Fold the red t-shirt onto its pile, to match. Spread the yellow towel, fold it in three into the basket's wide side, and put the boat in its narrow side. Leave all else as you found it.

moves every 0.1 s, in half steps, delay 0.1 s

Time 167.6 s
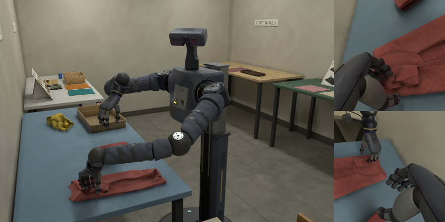C517 R430621585500600500444500417050t515515624i521579626m504579625r487580622l472582609e415599677 L418675525500600500560500420038t515480624i521427625m504427625r487426621l472423610e507617511

hold
hold
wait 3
Lt500495500i500505500m500505500r500505500l501504500
hold
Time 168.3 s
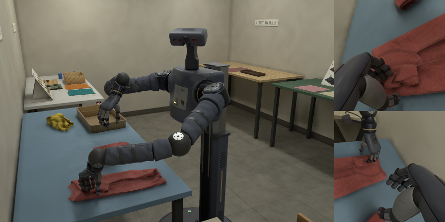C517 R430621585500600500444500417050t515515624i521579626m504579625r487580622l472582609e415599677 L418675525500600500560500420038t515480624i521427625m504427625r487426621l472424610e507617511

Li500505500r500505500
Lt500496500i500505500m500505500r500505500l500503500
Lt500496500i500505500m500505500r500505500l500504500
Lt500496500i500505500m500505500r500505500
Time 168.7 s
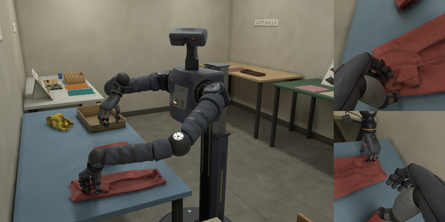C517 R430621585500600500444500417050t515515624i521579626m504579625r487580622l472582609e415599677 L418675525500600500560500420026t515474625i521434625m504433625r487433621l473428610e507617511

Lt500495500i500505500m500505500r500505500l500505500
Lt500495500i500505500m500505500r500505500l500505500
Li500505500m500505500r500505500l500506500
Lt500495500i500505500m500505500r500505500l500506500
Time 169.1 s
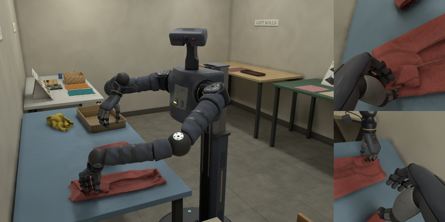C517 R430621585500600500444500417050t515515624i521579626m504579625r487580622l472582609e415599677 L418675525500600500560500420014t515469625i521440625m504439625r487439621l473434610e507617511

Lt499495500i500505500m500505500r500505500l500506500
Lt499495500i500506500m500505500r500505500l500506500
Lt500495500i500506500m500505500r500505500l500506499
Lt500494500i500506500m500505500r500505500l500506499
